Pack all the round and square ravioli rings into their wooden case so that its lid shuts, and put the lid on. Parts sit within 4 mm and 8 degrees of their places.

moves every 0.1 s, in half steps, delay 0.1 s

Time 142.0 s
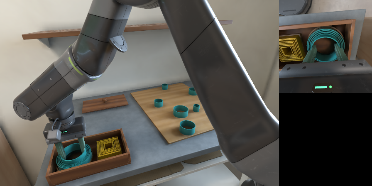C525 R438602349500600500404500471052e501483315

R503516500
R503508500
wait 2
R500500500500500500490
R500500500500500500490
R503500500500500500490
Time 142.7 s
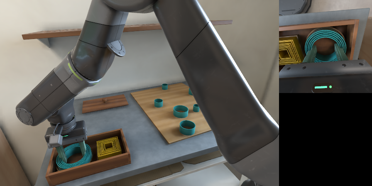C525 R438604349500600500404500471052e499484315

R503500500500500500490
R503498500502500501491
hold
R503498500500500500500
hold
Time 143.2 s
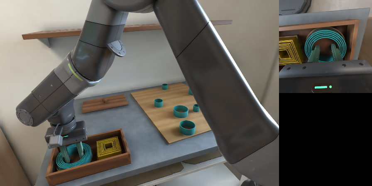C525 R438604349500600500404500471033e499484315

R501490498
R501476498
R506462502
R512452507
R528456516
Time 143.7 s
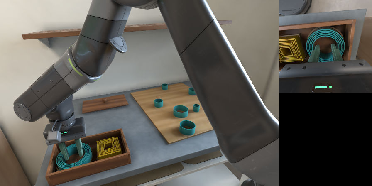C525 R439598349500600500404500471033e504481314

R552476531
R572492543
R585498553
R591498555
R593498556
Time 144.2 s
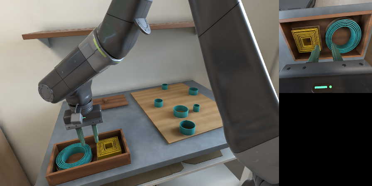C525 R456594360500600500404500471033e515475318

R593498556
R593498556
R593498556
R593498556
R594500554
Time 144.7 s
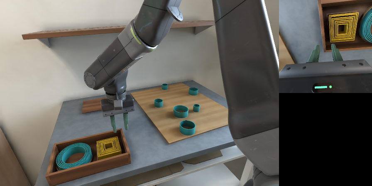C525 R481594375500600500404500471033e527471325

R594498554
R593498556
R593500556
R593500556
R590498556
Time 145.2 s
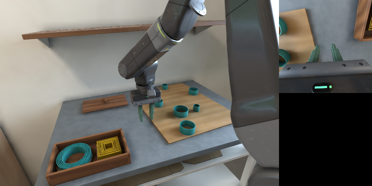C525 R506594390500600500404500471033e536470331

R590498556
R593498556
R593498556
R591500555
R580500549
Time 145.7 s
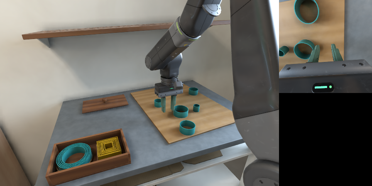C525 R531593405500600500404499471033e545472340

R565502540
R543506526
R520510510
R506508502
R501504498
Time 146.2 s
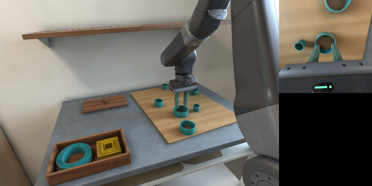C525 R544595413500600500404500471033e549474345

hold
hold
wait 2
R498500499
R497500498
hold
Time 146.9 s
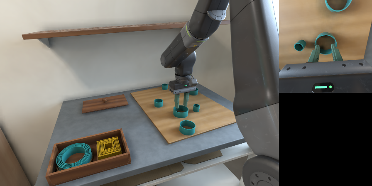C525 R544596413500600500404500471033e548474346

hold
hold
R502506497
R502516497
R501524498
R501526498
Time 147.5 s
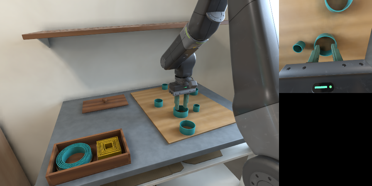C525 R544599413500600500404500471033e548475348

R500522497
R500516497
R501508498
R501502498
hold
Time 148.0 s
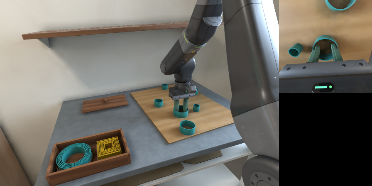C525 R544603413500600500404500471033e547476350

hold
R501498498500500500513
hold
hold
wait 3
R500492497
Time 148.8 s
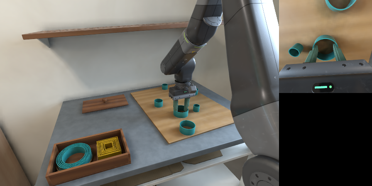C525 R544603413500600500404500471044e547477350

R500476497
R498458496
R496444495
R481450486
R459470475
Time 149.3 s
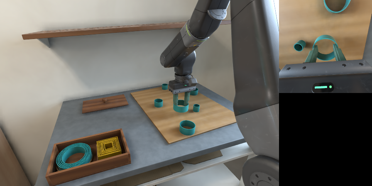C525 R542593412500600500404500471044e548472343

R435488460
R419496448
R411498442
R409500441
R409500441
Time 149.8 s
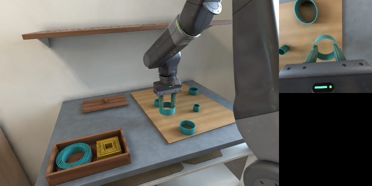C525 R520591399501600500404501471044e541470334

R408498442
R407498441
R407500441
R409500441
R409500441
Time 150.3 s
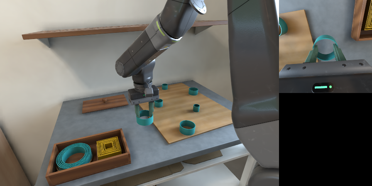C525 R495591383501600500404501471044e532470326

R408500442
R407498444
R408498442
R408500442
R410500444
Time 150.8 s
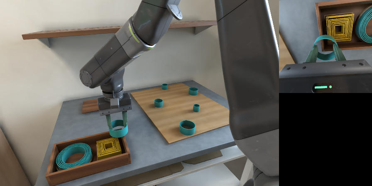C525 R469591368501600500404501471044e521473320

R410500444
R411498442
R411498442
R419500448
R432500457
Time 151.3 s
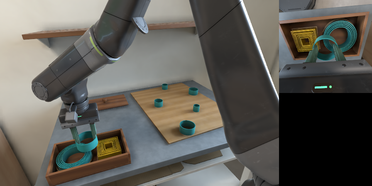C525 R445592353501600500404501471044e509478315

R455502470
R479506485
R495508496
hold
hold
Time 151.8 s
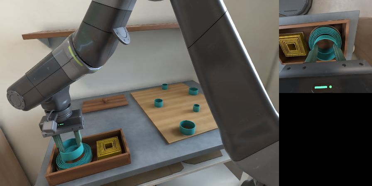C525 R438593349500600500404500471044e504480313

hold
hold
hold
R504498501
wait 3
R503502500
R502508501
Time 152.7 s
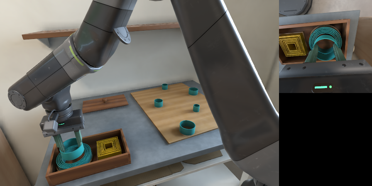C525 R438593349500600500404500471044e504480313

R502510501
R501510498
R501510498
R503510500
R503514500
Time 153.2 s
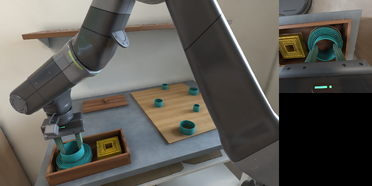C525 R438597349500600500404500471044e503481314

R503518500
R503522500
R503522500
R501520498
R501516498
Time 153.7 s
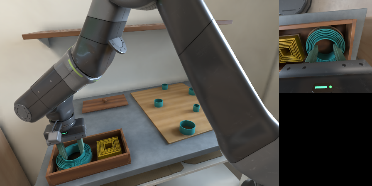C525 R438603349500600500404500471044e500484315

R503508500
R503502500
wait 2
R501500498500500500490
R501500498500500500490
R503500500500500500490
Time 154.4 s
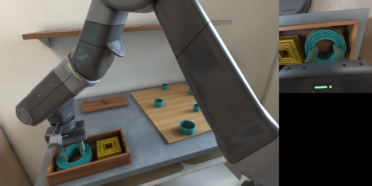C525 R438604349500600500404500471044e499484315

hold
R502498501500500500491
hold
hold
hold
hold
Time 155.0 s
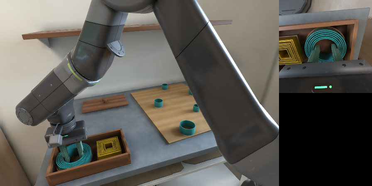C525 R438604349500600500404500471025e499484315

hold
R501490498
R501478498
R504462501
R513452502
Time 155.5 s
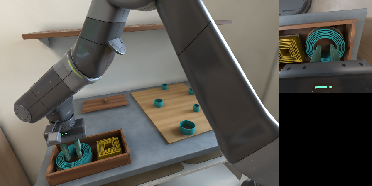C525 R438600349500600500404500471025e502482314

R533458509
R557476517
R578490525
R593498529
R602498530
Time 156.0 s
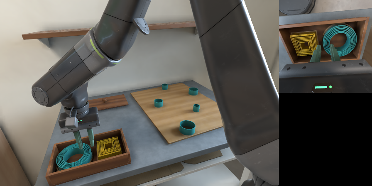C525 R455594354500600500404500471025e514475315

R603498531
R602498533
R601500532
R602500530
R603498531
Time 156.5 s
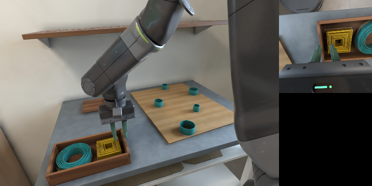C525 R482594363500600500404500471025e528469317

R602498533
R602498533
R602498530
R602500530
R602500533
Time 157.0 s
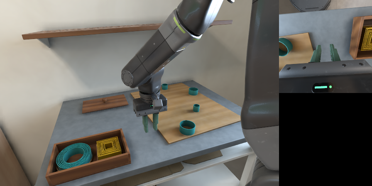C525 R510594371500600500404500471025e541465319

R602498533
R601498532
R600500534
R589502531
R572502523
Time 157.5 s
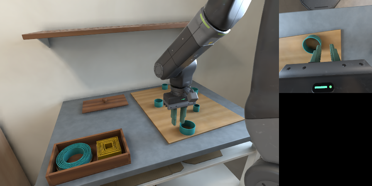C525 R537594380500600500404499471025e550465322

R547506514
R521510508
R506510502
hold
R500500500
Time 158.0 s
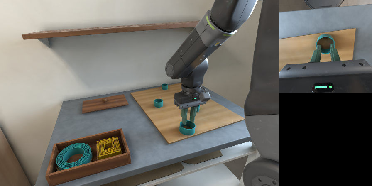C525 R543596382500600500404500471025e551465324

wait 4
R498500499
hold
R498500499
hold
hold
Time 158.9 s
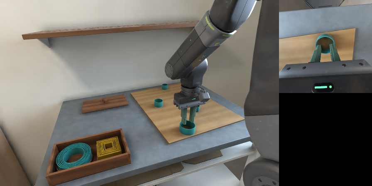C525 R543596382500600500404500471025e551465324

R501508498
R503518500
R503524500
R501526498
R500524497
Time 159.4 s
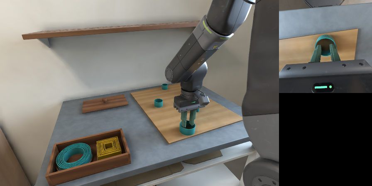C525 R543601382500600500404500471025e549467329

R500518500
R500510500
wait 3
R501498498500500500513
hold
hold
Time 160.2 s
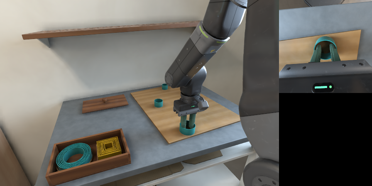C525 R543603382500600500404500471025e548468331

hold
hold
hold
R500492500
R500478500
R498460499
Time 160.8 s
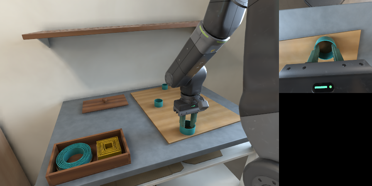C525 R543602382500600500404500471036e549467329

R495446496
R480450490
R457470484
R431488476
R410498471
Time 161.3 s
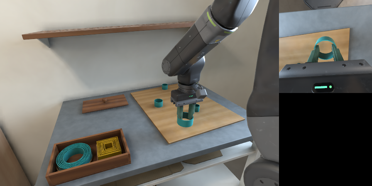C525 R536592379501600500404501472036e550464319

R400500466
R399500465
R398500467
R398500467
R398502467
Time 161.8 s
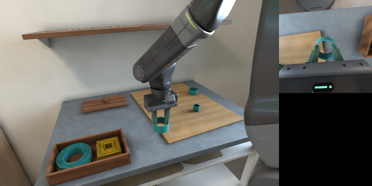C525 R509592371501600500404501471036e541465317

R398500467
R398500467
R398500467
R399500468
R398500467
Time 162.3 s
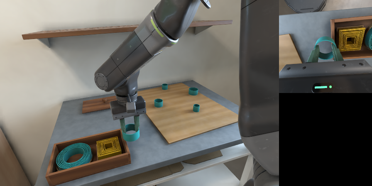C525 R481592362501600500404501471036e527469316

R399500465
R400500466
R400500466
R400500466
R410500471
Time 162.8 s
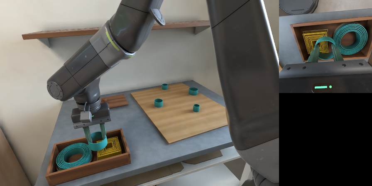C525 R453592353501600500404501471036e512476314

R428500477
R452502484
R477506491
R494506498
R500502500
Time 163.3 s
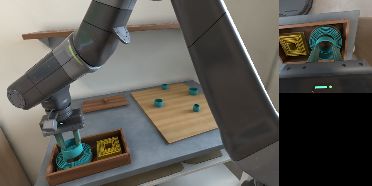C525 R438593349501600500404501471036e504480313

hold
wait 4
R504498501
hold
hold
hold
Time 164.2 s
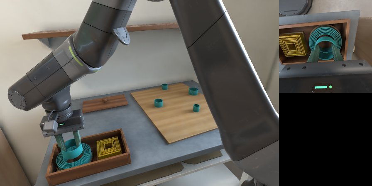C525 R438593349500600500404500471036e504480313

R504502498
R502506497
R501510498
R503512500
R503510500
R503508500
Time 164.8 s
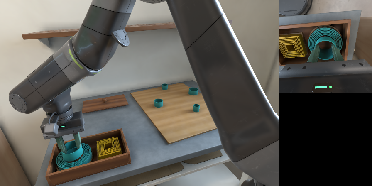C525 R438596349500600500404500471036e503481314

R503512500
R503518500
R503522500
R503524500
R500522500
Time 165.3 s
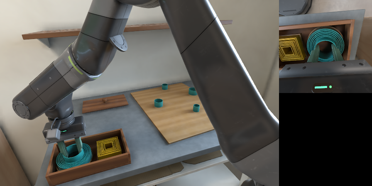C525 R439601349501600500404500471036e501483314

R500516500
R503508500
hold
R503500500
hold
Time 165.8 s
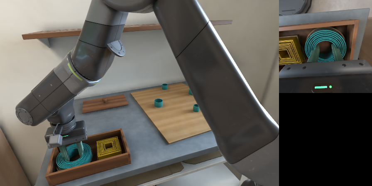C525 R439604349500600500404500471035e499484315

R501500498502500501490
R501500498502500501490
R501500498500500500490
R502500501
hold
R503498500500500500491
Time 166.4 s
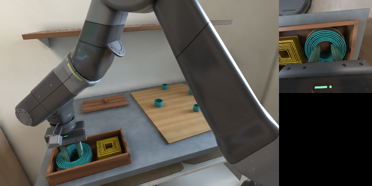C525 R438604349500600500404500471025e499484315

hold
hold
hold
hold
hold
R500484500
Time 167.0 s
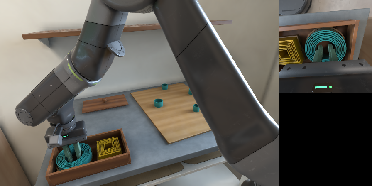C525 R439604349501600500404501471016e499484315

R502468501
R509454504
R519452511
R536466529
R554486548
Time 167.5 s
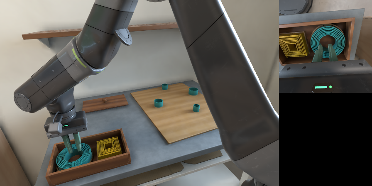C525 R442594352500600500404500471016e506479315

R571496562
R580498566
R583498569
R583498569
R582498570
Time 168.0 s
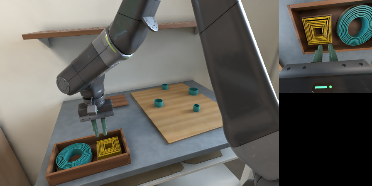C525 R463594370500600500404500471016e516476323

R582498570
R583500569
R583500569
R582498570
R582498570
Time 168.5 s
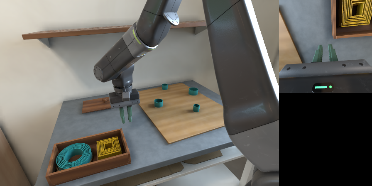C525 R485594389500600500404500471016e525474332

R583498569
R582498568
R581498569
R582498570
R583498569
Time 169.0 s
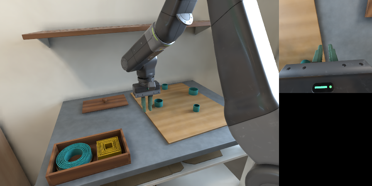C525 R508594408500600500404500471016e533476342

R582498568
R582498568
R582500568
R581500569
R581498569
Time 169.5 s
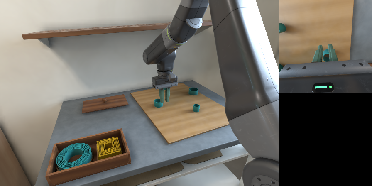C525 R530594427500600500404500471016e542480354

R582498568
R581498569
R581498569
R581498569
R582500568
